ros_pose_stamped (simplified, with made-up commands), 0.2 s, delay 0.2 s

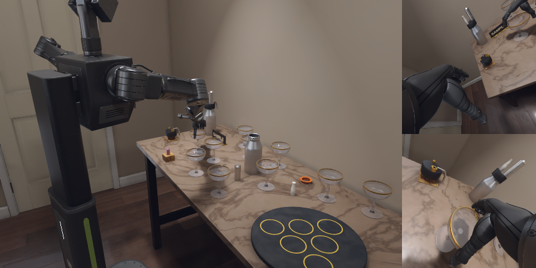R 617 88 104, 5 4 -100, 82 57 7, 81, tips 12 -20 98, 18 99 98, 3 100 100, -11 100 96, -24 96 79. L 390 415 231, 0 0 -100, -100 0 0, 81, tips 13 10 103, 18 -89 104, 3 -90 105, -11 -90 102, -24 -88 86. Base. Camera -411 -1035 675, 64 68 -35, 72 -69 -2
right_pose: {position: {x: 0.6171, y: 0.0879, z: 0.1035}, orientation: {x: 0.462, y: 0.886, z: 0.031, w: 0.014}}
right_gripper: {position: 0.0806}
right_thumb: {thumb_x: 0.0123, thumb_y: -0.0204, thumb_z: 0.0981}
right_index: {index_x: 0.0175, index_y: 0.0993, index_z: 0.0983}
right_middle: {middle_x: 0.0032, middle_y: 0.0998, middle_z: 0.0996}
right_ring: {ring_x: -0.0106, ring_y: 0.0998, ring_z: 0.0959}
right_little: {little_x: -0.0236, little_y: 0.0964, little_z: 0.0793}
left_pose: {position: {x: 0.3897, y: 0.4150, z: 0.2314}, orientation: {x: 0.707, y: -0.707, z: 0.000, w: 0.001}}
left_gripper: {position: 0.0806}
left_thumb: {thumb_x: 0.0126, thumb_y: 0.0104, thumb_z: 0.1033}
left_index: {index_x: 0.0177, index_y: -0.0890, index_z: 0.1043}
left_middle: {middle_x: 0.0034, middle_y: -0.0895, middle_z: 0.1052}
left_ring: {ring_x: -0.0106, ring_y: -0.0901, ring_z: 0.1021}
left_little: {little_x: -0.0237, little_y: -0.0879, little_z: 0.0857}
base: {forward: 0.0000, left: 0.0000, turn_left: 0.000}

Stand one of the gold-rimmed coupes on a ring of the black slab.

right_pose: {position: {x: 0.6171, y: 0.0879, z: 0.1036}, orientation: {x: 0.462, y: 0.886, z: 0.031, w: 0.014}}
right_gripper: {position: 0.0779}
right_thumb: {thumb_x: 0.0058, thumb_y: -0.0005, thumb_z: 0.1046}
right_index: {index_x: 0.0194, index_y: 0.0850, index_z: 0.1048}
right_middle: {middle_x: 0.0022, middle_y: 0.0854, middle_z: 0.1036}
right_ring: {ring_x: -0.0127, ring_y: 0.0841, ring_z: 0.1009}
right_little: {little_x: -0.0239, little_y: 0.0973, little_z: 0.0785}
left_pose: {position: {x: 0.3897, y: 0.4149, z: 0.2314}, orientation: {x: 0.707, y: -0.707, z: 0.000, w: 0.001}}
base: {forward: 0.0001, left: 0.0000, turn_left: 0.000}
